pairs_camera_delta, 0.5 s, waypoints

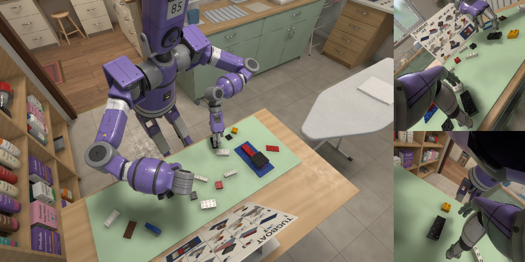R -95 218 833, 4 62 78, -42 -70 58, 88, tips 15 -5 124, 24 98 125, 6 98 125, -10 40 66. L 89 29 990, 3 62 78, -17 -77 62, 88, tips 15 5 125, 23 -98 126, 6 -98 125, -10 -40 66. Base. Camera 1729, -3 -62 -79

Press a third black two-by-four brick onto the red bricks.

R: position x=-39 y=+18 z=+2 rotation rx=-0.1 ry=-5.4 rz=-5.8 grip=+1 thumb thumb_x=+0 thumb_y=+0 thumb_z=+0 index index_x=+0 index_y=+0 index_z=+0 middle middle_x=+0 middle_y=+0 middle_z=+0 ring ring_x=+0 ring_y=+0 ring_z=-1 | L: position x=+0 y=+0 z=+0 rotation rx=+0.1 ry=+0.0 rz=+0.1 grip=-1 thumb thumb_x=+0 thumb_y=+0 thumb_z=+0 index index_x=+0 index_y=+1 index_z=+0 middle middle_x=+0 middle_y=+0 middle_z=+0 ring ring_x=+0 ring_y=+0 ring_z=-1 | base forward=+0 left=+0 turn_left=+0.0
